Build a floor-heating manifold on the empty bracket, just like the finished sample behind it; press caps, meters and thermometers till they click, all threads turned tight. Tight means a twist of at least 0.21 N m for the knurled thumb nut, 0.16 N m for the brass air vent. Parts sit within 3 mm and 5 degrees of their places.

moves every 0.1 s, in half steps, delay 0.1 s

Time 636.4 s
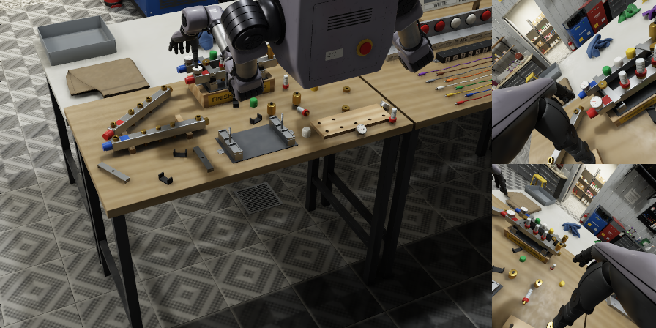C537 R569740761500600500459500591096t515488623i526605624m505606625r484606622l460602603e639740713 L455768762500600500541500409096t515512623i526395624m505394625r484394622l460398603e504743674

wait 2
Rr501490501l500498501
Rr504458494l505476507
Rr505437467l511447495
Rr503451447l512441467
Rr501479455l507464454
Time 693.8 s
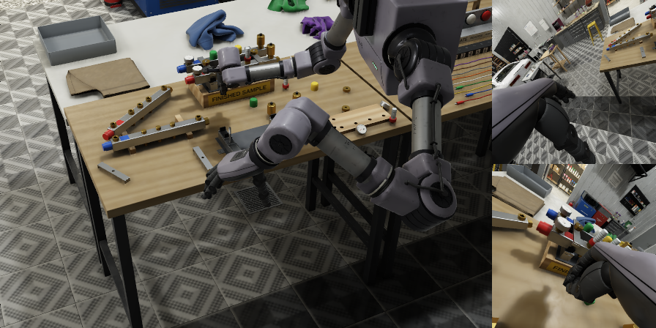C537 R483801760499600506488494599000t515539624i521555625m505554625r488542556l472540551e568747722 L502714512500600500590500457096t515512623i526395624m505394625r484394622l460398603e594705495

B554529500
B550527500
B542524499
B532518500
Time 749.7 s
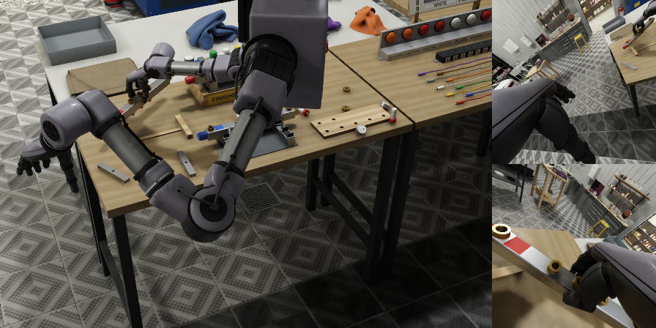C537 R406803754496600499412497548028t514523624i522566625m505566625r488541558l473538553e503746709 L402714528500600500576500435096t515512623i526395624m505394625r484394622l460398603e486705487

R499426501
R499428501
R499428501m500483493r500501499l500501499
R496430501
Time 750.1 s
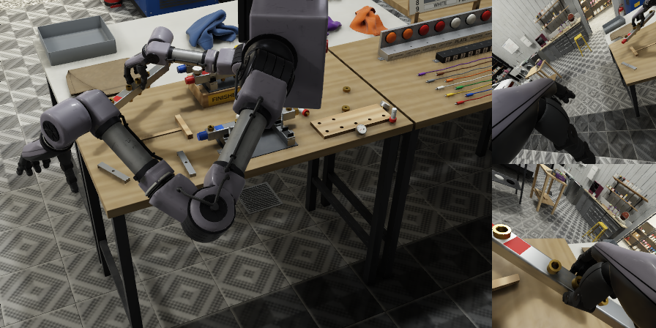C537 R406789754496600499412497548028t514523624i522566625m505566625r488542557l472539551e505745713 L402714527500600500576500435096t515512623i526395624m505394625r484394622l460398603e486705487

R499440501
R499456501
R499472501
hold
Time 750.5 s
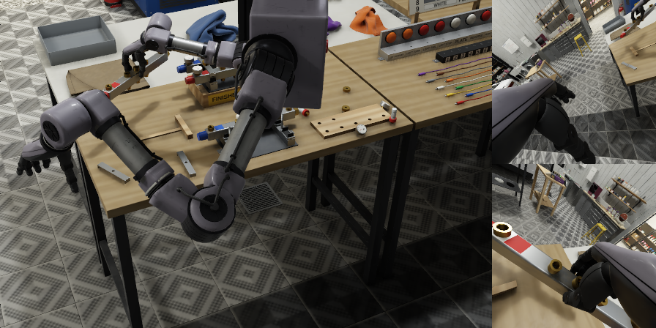C537 R406778754496600499412497548028t514523624i522566625m505566625r488543556l472540550e506742717 L402714528500600500576500435096t515512623i526395624m505394625r484394622l460398603e486705487

hold
hold
hold
B499500500
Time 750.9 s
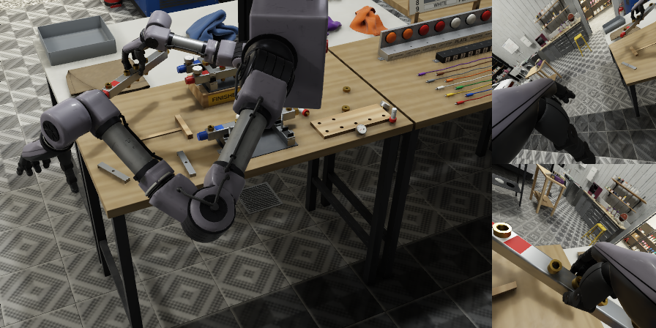C537 R406776754496600499412497548028t514523624i522566625m505566625r488543556l472540550e506742717 L402714528500600500576500435096t515512623i526395624m505394625r484394622l460398603e486705487

B492502500
B480505500
B466509500
B454512499
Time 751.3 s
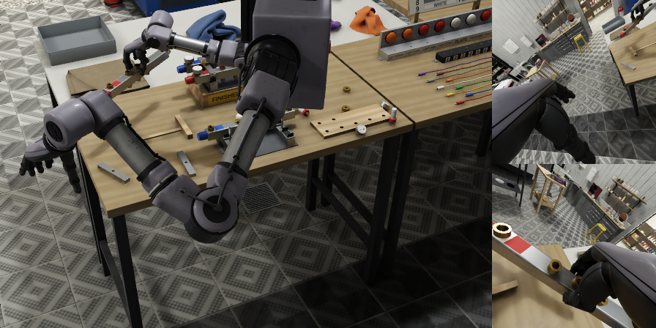C537 R409776753496600499412497548028t514523624i522566625m505566625r488543556l472540550e509742716 L405714526500600500576500435096t515512623i526395624m505394625r484394622l460398603e489705486

B446514499
B441516499
B441516499
B443516499
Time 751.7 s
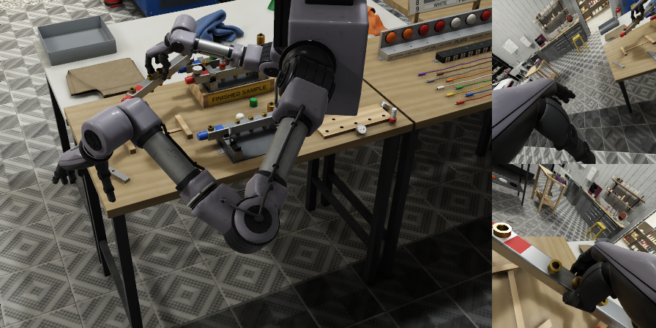C537 R430777745496600499412497548028t514523624i522566625m505566625r488543556l472540550e530742708 L426714519500600500576500435096t515512623i526395624m505394625r484394622l460398603e510705478

Rt506535487 B449514500
B459511500
B472507500
B486504499
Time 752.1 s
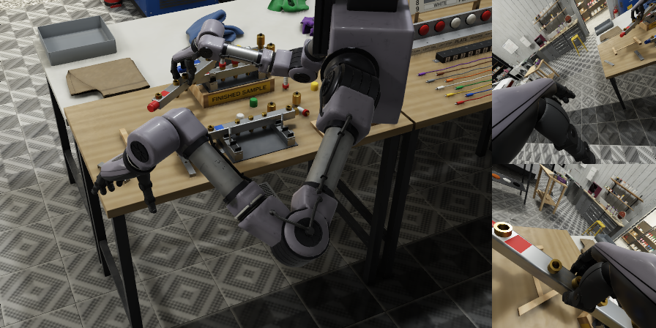C537 R452777737496600499412497548028t516523624i522566625m505565625r488543556l472540550e551742700 L448714511500600500576500435096t515512623i526395624m505394625r484394622l460398603e531705470

hold
hold
hold
hold
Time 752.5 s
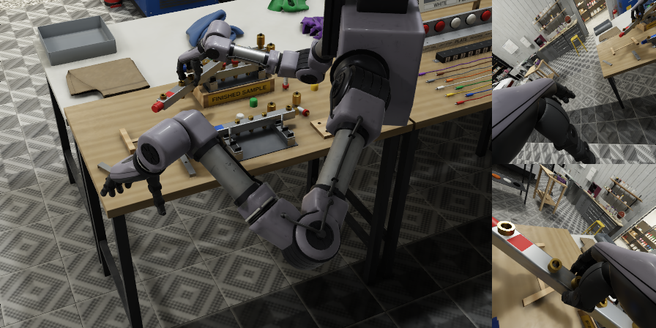C537 R455776736496600499412497548028t516523624i522566625m505565625r488543556l472540550e555742699 L450714510500600500576500434096t515512623i526395624m505394625r484394622l460398603e534705469

hold
hold
R504496499500502500500
R514498494499504499500
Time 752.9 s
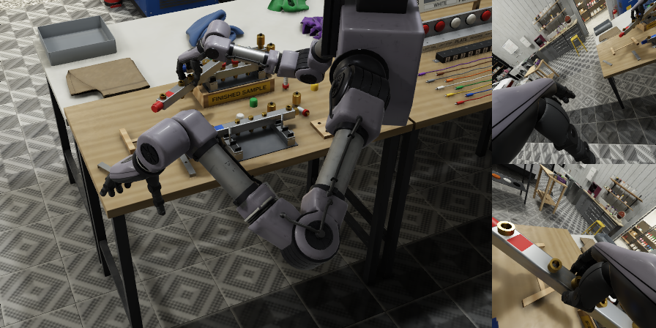C537 R455777736496600499412497548028t516523624i522566625m505565625r488543556l472540550e555742699 L450714510500600500576500434096t515512623i526395624m505394625r484394622l460398603e534705469

R534504486499510496500t503535487m500484493
R549508478499514496500
R563514470497518494500
R569516467496520493500
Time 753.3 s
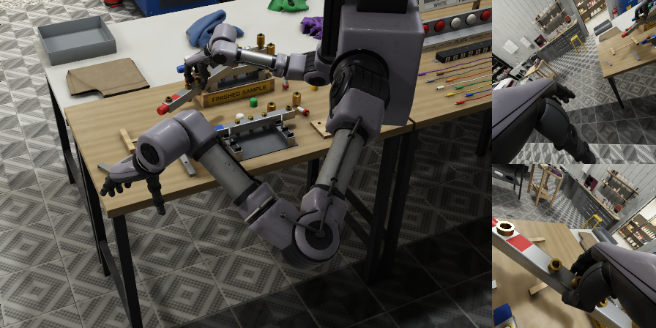C537 R464779732499600498416500555028t516523624i522566625m505565625r488543556l472540550e561744698 L450714510500600500576500434096t515512623i526395624m505394625r484394622l460398603e534705469

R573516465494522492500
R575516467494522492500
R575514467496522493500
R575516467494522494500
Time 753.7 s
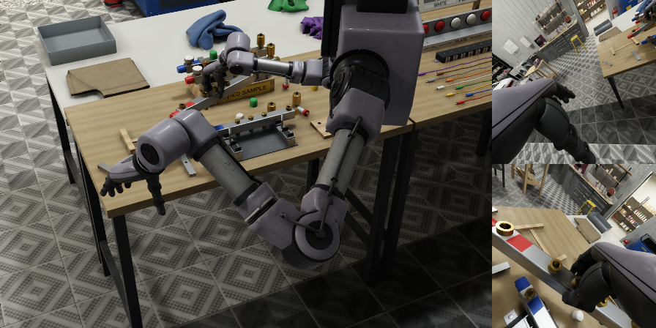C537 R479783725503600495426506567028t516523624i522566625m505565626r488543556l472540550e574747697 L450714510500600500576500434096t515512623i526395624m505394625r484394622l460398603e534705469

R572516467494522494500
R573516468493522493500
R572516467493522493500
R572520467493522493500
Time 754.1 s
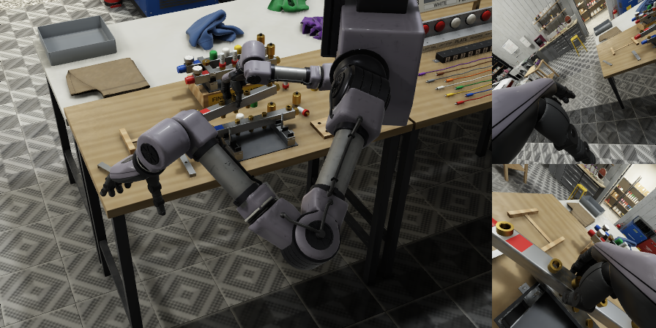C537 R495787717505599490439511578028t516523624i522566626m505565626r488543556l472540550e587747694 L450714510500600500576500434096t515512623i526395624m505394625r484394622l460398603e534705469

R570526468494520494500
R566532470494518494500
R556542474494516494500
R545550480496514496500
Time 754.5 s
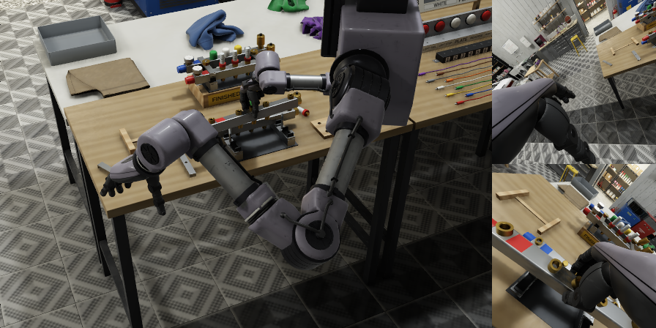C537 R510794710507599485451517586028t515523624i522566626m505565626r488543556l472540550e599747688 L451714510500600500576500434096t515512623i526395624m505394625r484394622l460398603e534705469

R532554487497510497500
R518548493
R508532497499502499500
R503518500
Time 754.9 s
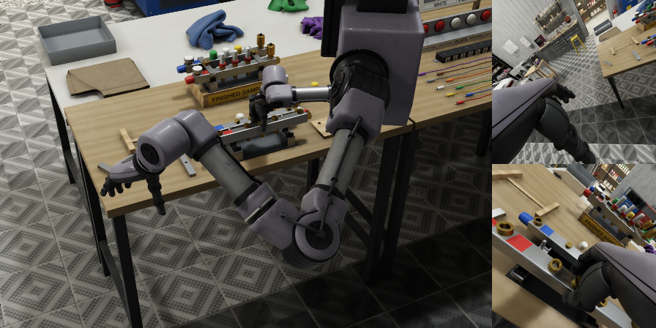C537 R516805707508598483457519588028t516523624i522566626m505565626r488543556l472540550e604749681 L450714510500600500576500434096t515512623i526395624m505394625r484394622l460398603e534705469

hold
Rt502535487i499481493m500484493
hold
hold
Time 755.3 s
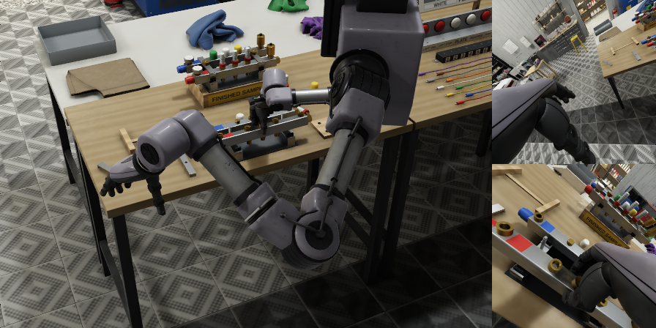C537 R516807707508598482457519588028t515523624i522566626m505566626r488543556l472540550e604749680 L450714510500600500576500434096t515512623i526395624m505394625r484394622l460398603e534705469

hold
hold
hold
Rt506534487
hold
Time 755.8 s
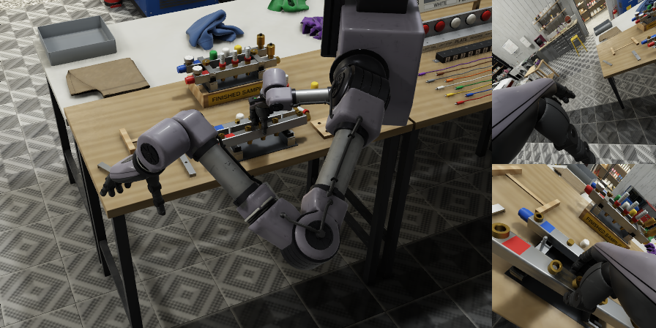C537 R516807707508598482457519588028t513523624i522566625m505566626r488543556l472540550e604749680 L450714510500600500576500434096t515512623i526395624m505394625r484394622l460398603e534705469

hold
hold
hold
hold
R496494501
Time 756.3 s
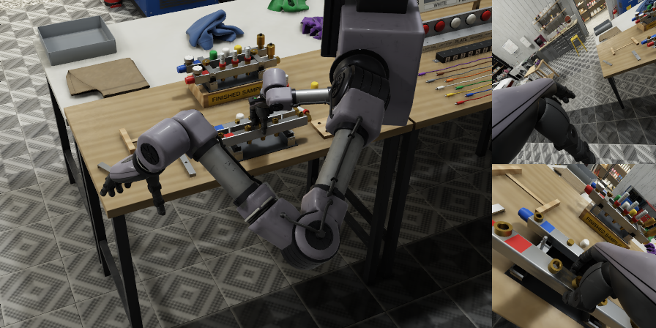C537 R516807707508598482457519588028t515523624i522566625m505566626r488543556l472540550e604749680 L450714510500600500576500434096t515512623i526395624m505394625r484394622l460398603e534705469

hold
hold
hold
hold
R499500501501502501500
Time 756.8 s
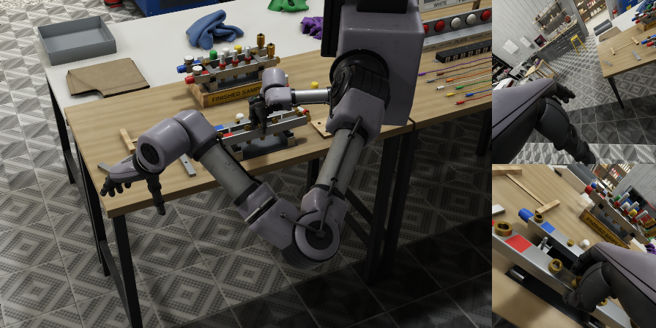C537 R516807707508598482457519588028t515523624i522566625m505566626r488543556l472540550e604749680 L450714510500600500576500434096t515512623i526395624m505394625r484394622l460398603e534705469

R500506500
R500508500
R499506501
R496504504
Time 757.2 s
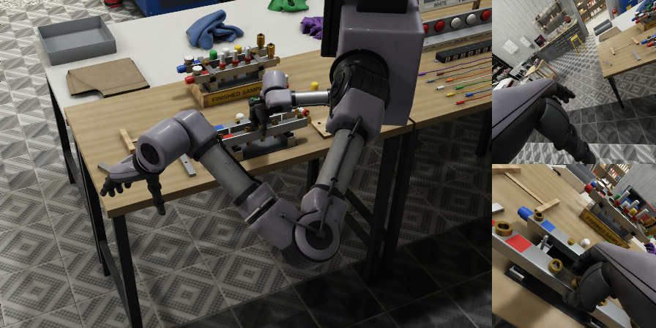C537 R516808707508598483458519589028t515523624i522566625m505566626r488543556l472540550e603750678 L450714510500600500576500434096t515512623i526395624m505394625r484394622l460398603e534705469

R496500507
R499498504506502503500
R501496499517502508500
R503500491523500511500
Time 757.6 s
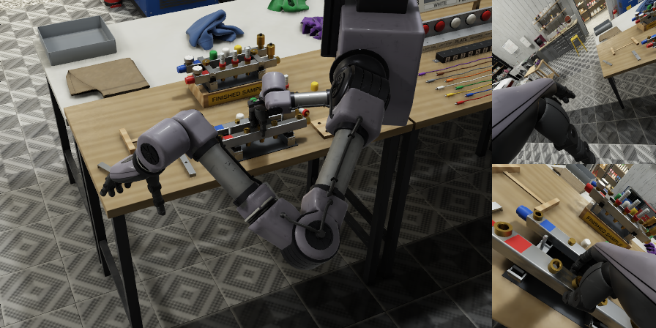C537 R515810708507598483458518589028t515523624i522566625m505566626r488543556l472540550e603750677 L450714510500600500576500434096t515512623i526395624m505394625r484394622l460398603e534705469

R504502490526500511500
R503504494521500510500
R501506496
R500508500
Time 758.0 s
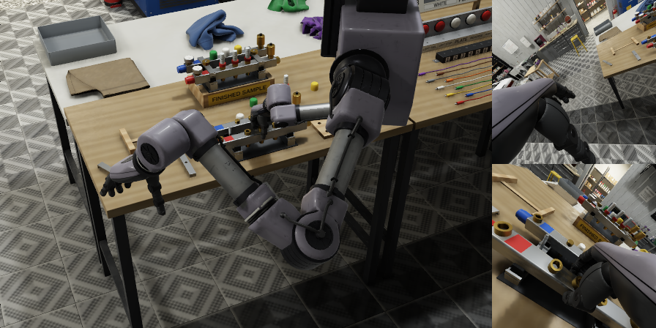C537 R516811707499600501457499590028t515523624i522566625m505566626r488543556l472540550e606752667 L450714510500600500576500434096t515512623i526395624m505394625r484394622l460398603e534705469

R500506500
R500506500
R500508500
R500508500
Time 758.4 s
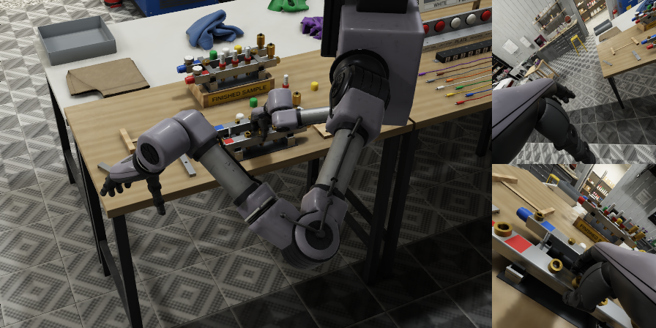C537 R516813707498600502457498590028t515523624i522566625m505566626r488543556l472540550e606752666 L450714510500600500576500434096t515512623i526395624m505394625r484394622l460398603e534705469

R500494500
hold
hold
hold
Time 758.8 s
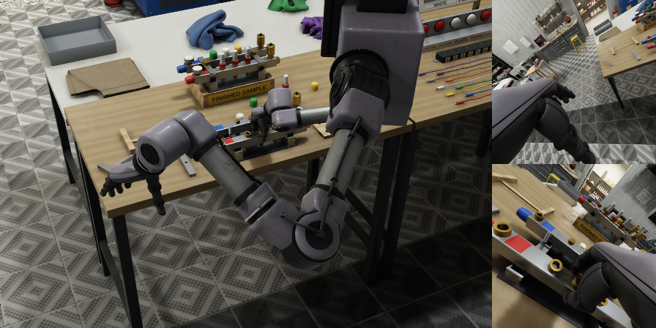C537 R516813707499600502457498590028t515523624i522566625m505566626r488543556l472540550e606752666 L450714510500600500576500434096t515512623i526395624m505394625r484394622l460398603e534705469

hold
Rt506535487
R499502501t504524493i499487496m500489496
Rt501506499i500497499m500497499
R500502500t499500500i500501500m500501500
Rt499500500
Rt500500499i500501500m500501500
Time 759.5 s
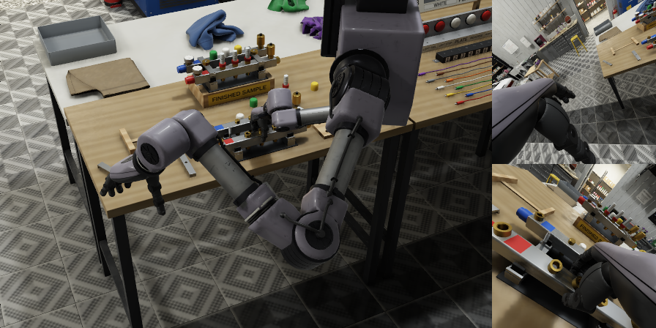C537 R515813707499600502457498590032t514520624i522567625m505567626r488543556l472540550e606752666 L450714510500600500576500434096t515512623i526395624m505394625r484394622l460398603e534705469

Ri500501500m500501500
R500500500t501497500i500504500m500504500
R500496500t501495500i501507500m500508500r500499504l500499503
R500488500i501507500m500508500r500499505l500499504
R500474500t500499501r500499505l500499504
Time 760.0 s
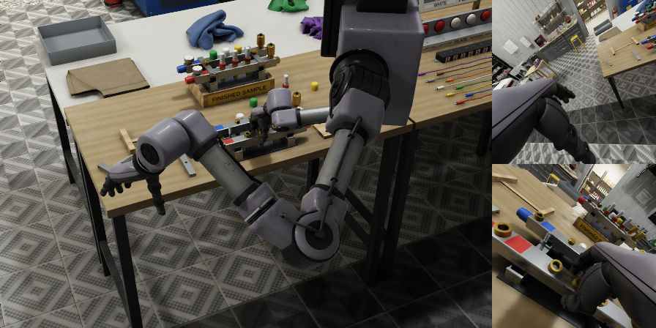C537 R515812707499600502457498590042t515517624i523573625m505573626r488542558l472540552e606752666 L450714510500600500576500434096t515512623i526395624m505394625r484394622l460398603e534705469

R496458499500496500500t500501501r500499505l500499505
R486448494500488500500t500502500m500500499r500499505l500499504
R472444489500478500500t500502500r500499504l500499504
R450452482500466500500m500499500
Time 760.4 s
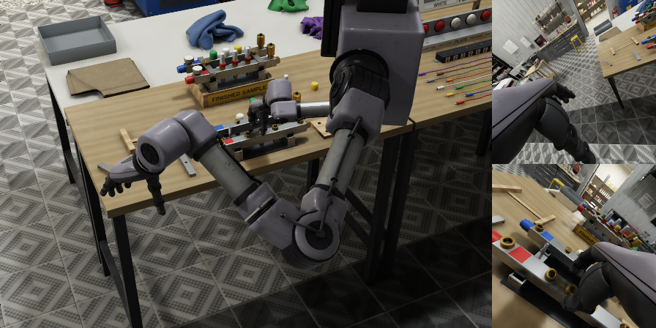C537 R514803706498600502452498588044t515517624i523576625m505576625r489541565l473538558e607751667 L450714510500600500576500434096t515512623i526395624m505394625r484394622l460398603e534705469

R433464477501452499500
R423480472500444500500
R419492471500440500500
R419498471500440500500
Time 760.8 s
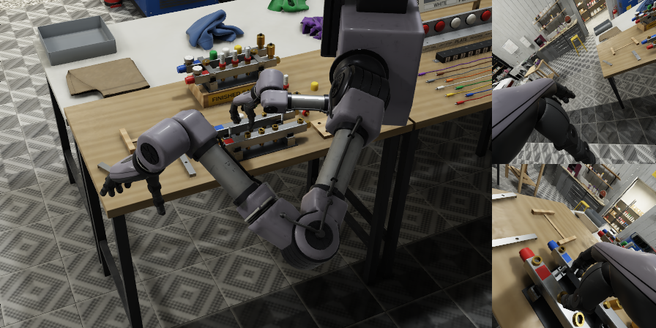C537 R500797701498600502425498566043t515518625i523576625m505575625r489540566l473538559e600753669 L450714510500600500576500434096t515512623i526395624m505394625r484394622l460398603e534705469

R416502468500438503500
R419506471499440501500
R419510471499440501500
R416510471499438501500
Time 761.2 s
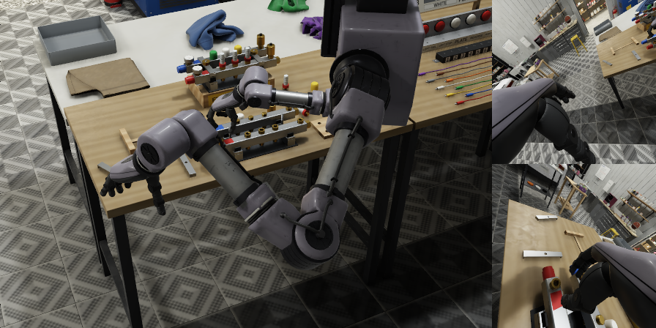C537 R482798695498600501404497527043t515518625i523576625m505575625r489540566l473538559e588756671 L451714510500600500576500434096t515512623i526395624m505394625r484394622l460398603e534705469

R418514470499438501500
R419520471499440501500
R422532471499442501500
R426546472500446500500
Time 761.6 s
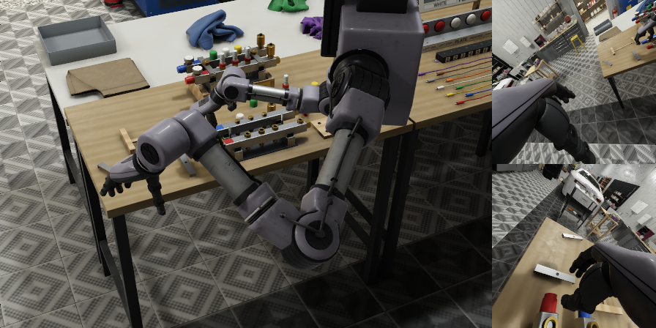C537 R465802688497600500401497483043t515518625i523576625m505575625r489540566l473538559e571756673 L450714510500600500576500434096t515512623i526395624m505394625r484394622l460398603e534705469

R439556477500454500500
R459556485499470501500
R477552492499482501500
R491536497
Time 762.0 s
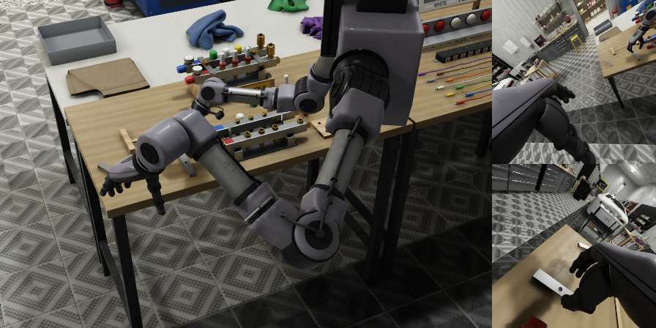C537 R454813684497600498410496456043t515518625i523576625m505575625r489540566l473538559e552753673 L450714510500600500576500434096t515512623i526395624m505394625r484394622l460398603e534705469

R499518499500498500500
R500508500
hold
hold
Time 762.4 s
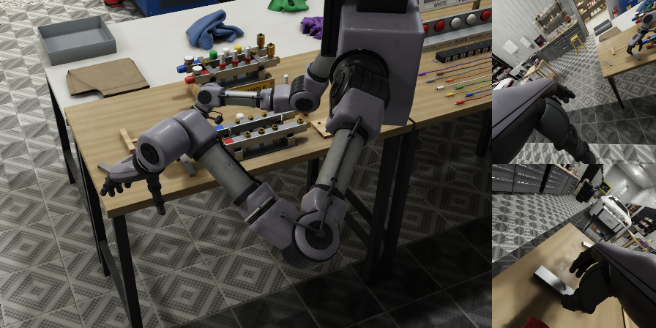C537 R453817684497600498411496454043t515518625i523576625m505575625r489540566l473538559e549752673 L450714510500600500576500434096t515512623i526395624m505394625r484394622l460398603e534705469

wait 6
R501500499
hold
R501502499
hold
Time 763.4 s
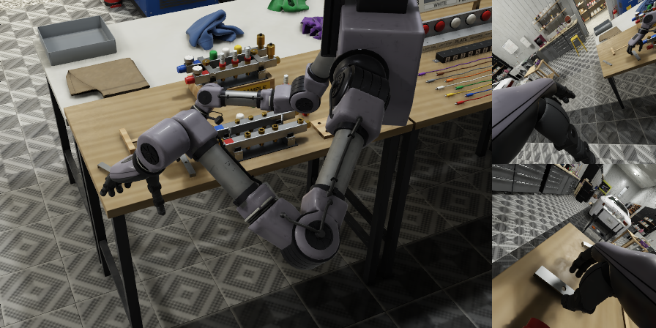C537 R453816684497600498411496454043t515518625i523576625m505575625r489540566l473538559e549752672 L450714510500600500576500434096t515512623i526395624m505394625r484394622l460398603e534705469

hold
R501504501500502500500
R501510501t500502500i500498500m500498500
R503520500500504500500t500505500i500495500m500495500
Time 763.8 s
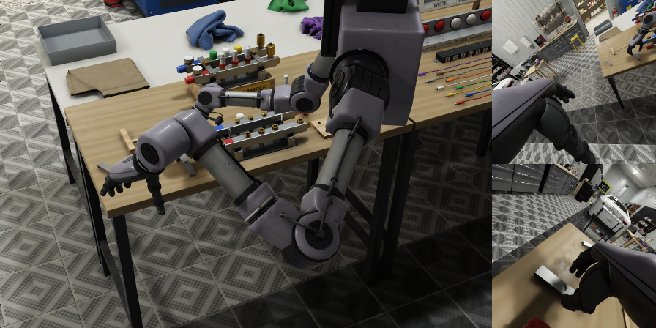C537 R453817684497600498411496455043t515518625i523576625m505575625r489540566l473538559e549752672 L450714510500600500576500434096t515512623i526395624m505394625r484394622l460398603e534705469

R503526500501506501500t500505500m500495500
R503526500t500501500i500499500m500499500
R500522500t500505499i500497500m500497499r500500499l500500499
R499514501t500501500i500498500m500498500r500499500l500499500
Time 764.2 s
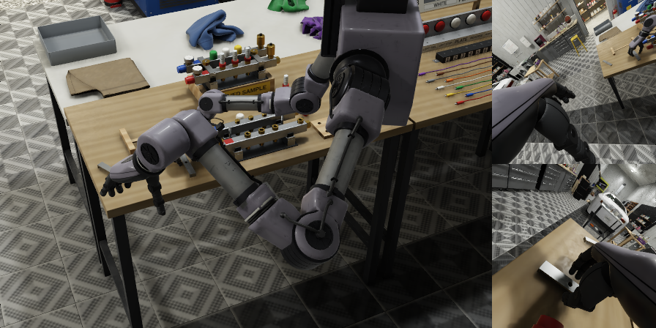C537 R454822684496600499410496457034t515522625i523572625m505571625r489540566l473538559e549752671 L450714510500600500576500434096t515512623i526395624m505394625r484394622l460398603e534705469

R500508500t500504500i500495500m500495500
Rt500504500i500495500m500496500r500500501l500500501
Ri500495500m500495500
R499498501t500504500i499495500m500495500
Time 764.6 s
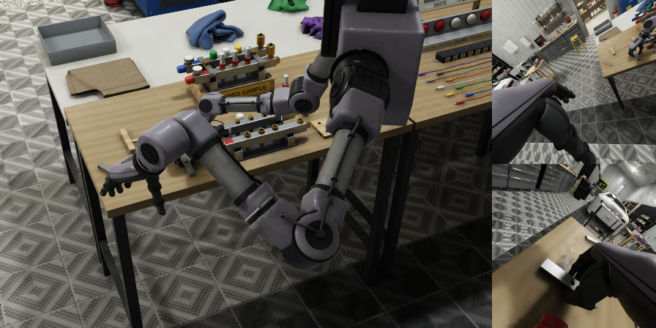C537 R454824684496600499410496457024t515527624i522566625m505566625r489540566l473537560e548752671 L450714510500600500576500434096t515512623i526395624m505394625r484394622l460398603e534705469

Rt500504500i499494500m500495500
Rt500501500i500496500m500497500
Rt500506499i500497499m500498499r500500499l500500499
Rt501513496i500495497m500495497r500500497l500500497
Rt502518494i499493497m500493496
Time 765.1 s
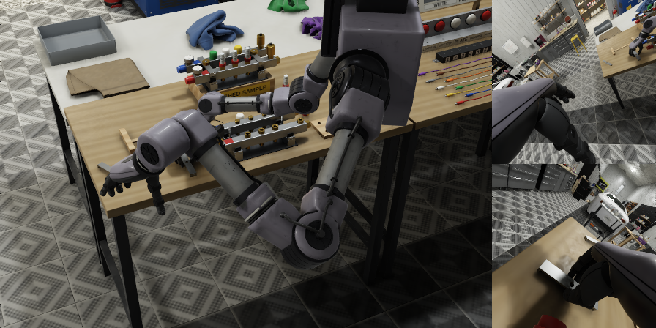C537 R454824684496600499410496457019t515528625i522562626m505562626r489540566l473538560e548752671 L450714510500600500576500434096t515512623i526395624m505394625r484394622l460398603e534705469

Rr500500497l500500497
R500496500i499490497m500492497r500500497l500500498
R500490500r500500497l500500498
R500476500r500500497l500500498
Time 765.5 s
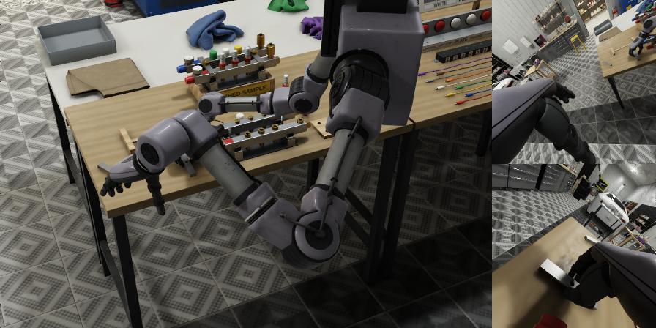C537 R454824684496600499410496457017t515531624i522563625m505562625r489540562l473538556e549752671 L450714510500600500576500434096t515512623i526395624m505394625r484394622l460398603e534705469

R501462501
R507444504r500501497l500501498
R514436508
R531434520
